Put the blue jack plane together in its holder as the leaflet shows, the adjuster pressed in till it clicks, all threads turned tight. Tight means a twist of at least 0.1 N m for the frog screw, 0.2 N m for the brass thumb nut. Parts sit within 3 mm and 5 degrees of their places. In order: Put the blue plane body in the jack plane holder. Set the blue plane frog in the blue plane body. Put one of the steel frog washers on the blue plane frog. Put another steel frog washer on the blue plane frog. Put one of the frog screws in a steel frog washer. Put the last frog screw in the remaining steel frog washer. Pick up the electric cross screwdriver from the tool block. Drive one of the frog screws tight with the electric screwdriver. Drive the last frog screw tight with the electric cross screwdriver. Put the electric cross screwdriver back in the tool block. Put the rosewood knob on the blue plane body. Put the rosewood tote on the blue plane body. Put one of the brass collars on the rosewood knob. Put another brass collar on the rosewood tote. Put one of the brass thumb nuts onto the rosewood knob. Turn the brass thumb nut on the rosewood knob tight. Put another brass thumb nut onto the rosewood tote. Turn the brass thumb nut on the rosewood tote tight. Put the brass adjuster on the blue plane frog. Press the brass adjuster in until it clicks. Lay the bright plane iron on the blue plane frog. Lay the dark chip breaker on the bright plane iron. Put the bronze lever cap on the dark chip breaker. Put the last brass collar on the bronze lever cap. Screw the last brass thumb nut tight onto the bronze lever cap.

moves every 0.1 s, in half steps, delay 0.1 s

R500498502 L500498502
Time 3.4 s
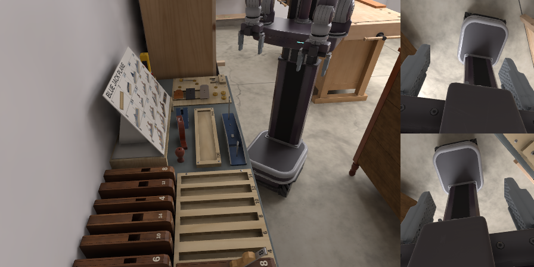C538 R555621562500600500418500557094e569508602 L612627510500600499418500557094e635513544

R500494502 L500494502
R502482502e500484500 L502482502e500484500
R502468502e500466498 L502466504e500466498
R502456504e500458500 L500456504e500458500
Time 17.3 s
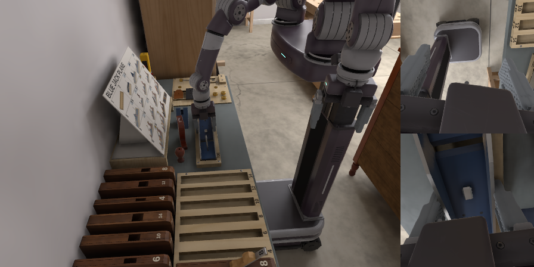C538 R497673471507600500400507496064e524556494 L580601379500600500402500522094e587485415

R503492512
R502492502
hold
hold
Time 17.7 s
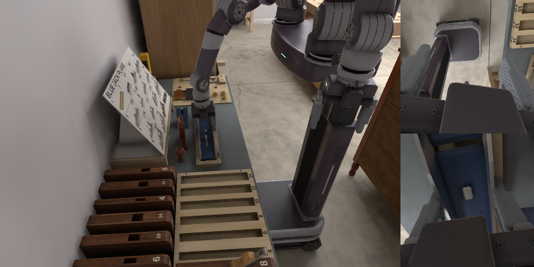C538 R497673471507600500400507496064e523556494 L580601379500600500402500522094e587485415

hold
hold
hold
hold
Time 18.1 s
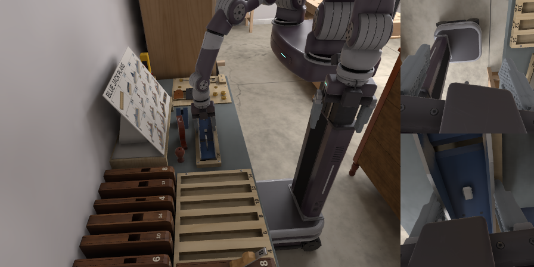C538 R497673471507600500400507496064e523556495 L580601379500600500402500522094e587485415

R500494504
R500496504501500508500
R504498504499500514500
R504496504501500510500
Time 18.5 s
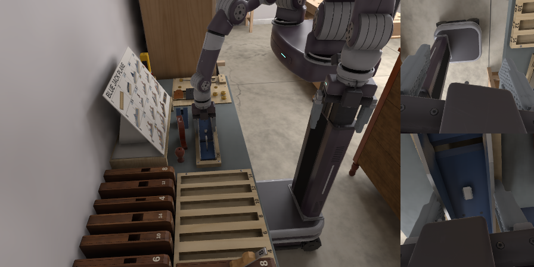C538 R497673471503600500400503496064e524556494 L580602379500600500402500522094e587485415

R504498502
R504500502502500500500
R504498502
R502496502
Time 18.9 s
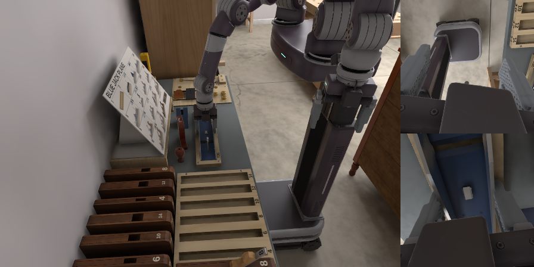C538 R497675471500600501400500496064e525557493 L579601379500600500402500522094e587485415

R502496502
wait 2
R502494502
hold
R502502502500500500510
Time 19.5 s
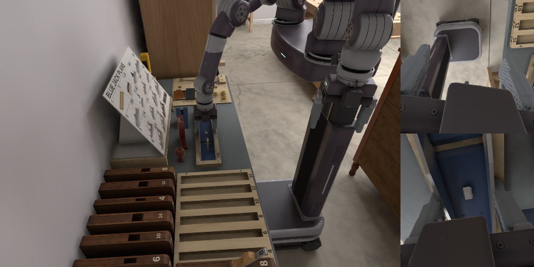C538 R497675471500600501400500496064e525557493 L580601379500600500402500522094e587485415

hold
hold
R502498502
R502494502
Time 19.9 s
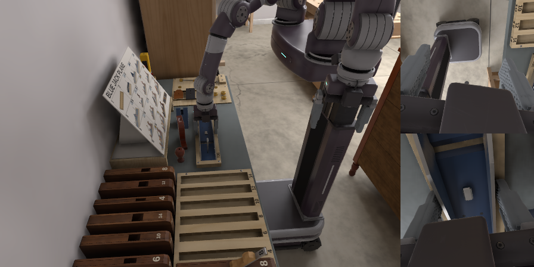C538 R498676471500600501400500496074e525558493 L580601379500600500402500522094e587485415

R502478502
R502458504
R503448506
R499442510
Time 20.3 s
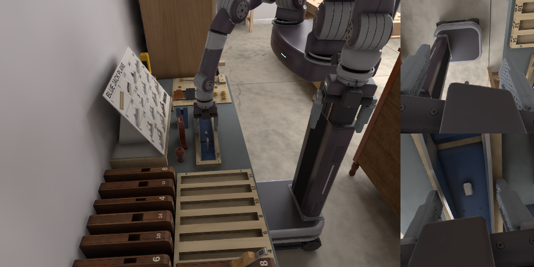C538 R497671471500600501400500496074e525553493 L580601379500600500402500522094e587485415

R491444525
R478446540
R462450558
R447458568
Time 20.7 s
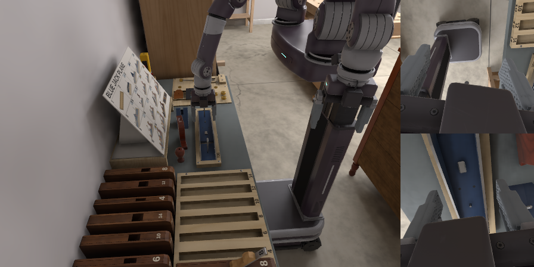C538 R495659476499600500400500495074e524542497 L580602379500600500402500522094e587485415

R437474569498500500500
R433492567
R436510561
R441520552
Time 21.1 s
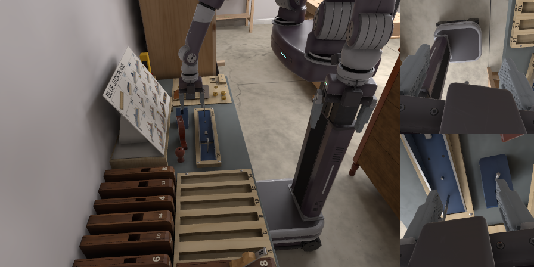C538 R479654492500600499400500495074e516541511 L580601379500600500402500522094e587485415

R456520541
R469512531
R486504518
hold
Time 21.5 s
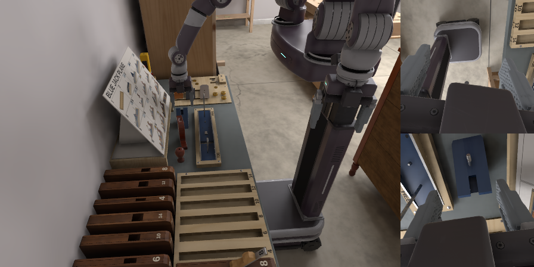C538 R470657500500600499400500495074e513547516 L580601379500600500402500522094e587485414

hold
hold
R502500502
hold
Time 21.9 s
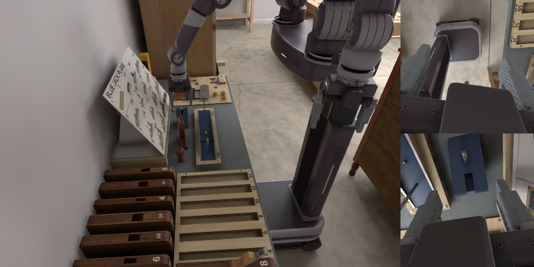C538 R470657500500600500400500496074e513547516 L580601379500600500402500522094e587485414

hold
hold
hold
R500516500500500500485
R496534498
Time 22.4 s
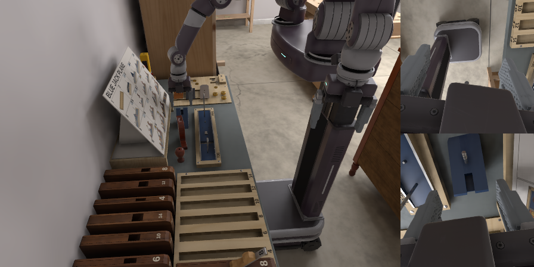C538 R470658500500600500400499496071e513549516 L580601379500600500402500522094e587485414

R496542500
R498540500500500500500
R500532502
R502524502
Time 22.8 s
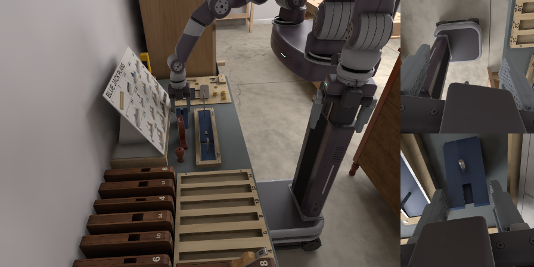C538 R469667500501600500400501496059e513558515 L580601379500600500402500522094e587485415

R504512502
hold
hold
hold
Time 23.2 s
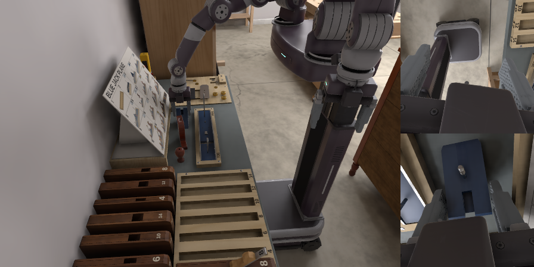C538 R469670500500600500400500496059e513560515 L580601379500600500402500522094e587485414

R500500502
R500500502500500500460
R502498502500500500460
R502498502500500500490
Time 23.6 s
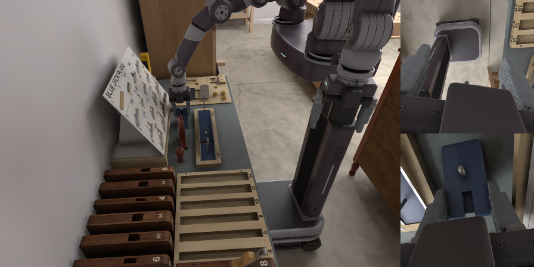C538 R469670500500600500400500496054e513560515 L580601379500600500402500522094e587485414

R502498502500500500490
R502498502500500500490
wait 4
R500496502
hold
hold
hold
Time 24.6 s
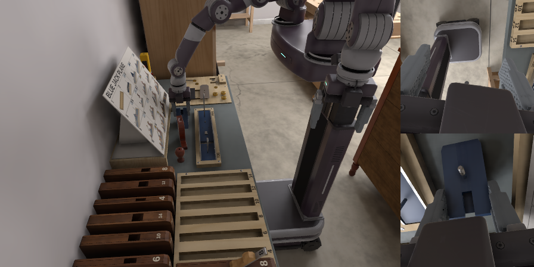C538 R469670500500600500400500496054e513560515 L580601379500600500402500522094e587485415

R502474502
R502450502
R506424499
R512406499
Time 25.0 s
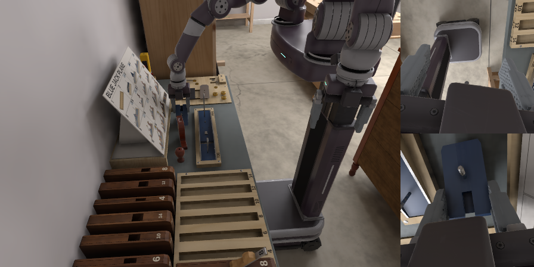C538 R469664500500600500400500496054e513555515 L579601379500600500402500522094e587485415

R521396494
R533396487
R540404476
R540416464
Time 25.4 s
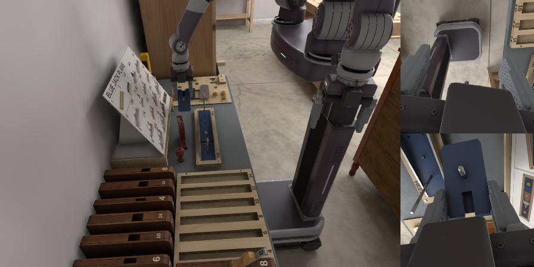C538 R476640496500600500400500496054e518529513 L580601379500600500402500522094e587485414

R540440456
R537466452
R535496452
R535520452
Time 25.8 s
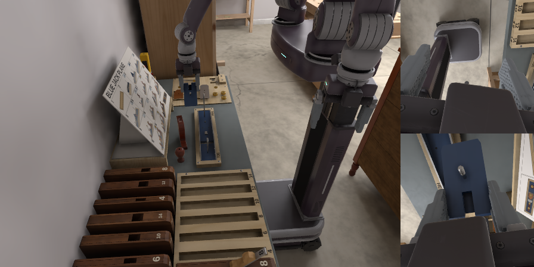C538 R484633485500600501400500496054e524523507 L580601379500600500402500522094e587485415

R537546454
R542566457
R541574466
R538568476
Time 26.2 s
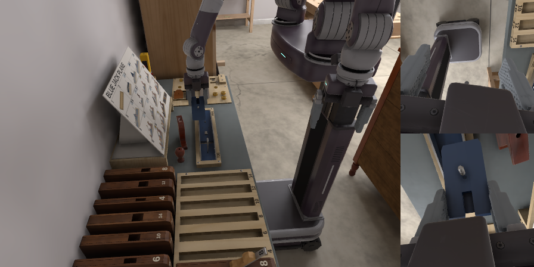C538 R491645477501600501400501496054e525529501 L580601379500600500402500522094e587485415

R532548483
R525528487
R515510492
hold
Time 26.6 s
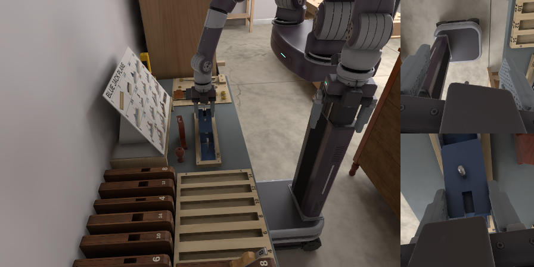C538 R497655472501600501400501496054e526538496 L580601379500600500402500522094e587485415

hold
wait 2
R502500502
R502504502
R502506502
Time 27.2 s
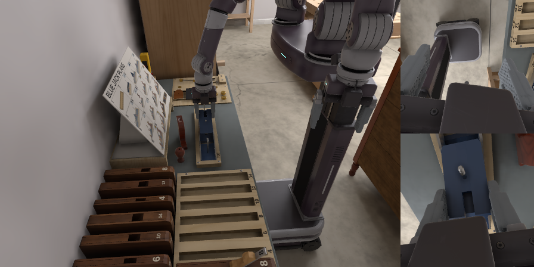C538 R497656472501600500400501496054e526539495 L580601379500600500402500522094e587485415

R502506504
R502506504
R502504502
R500504502
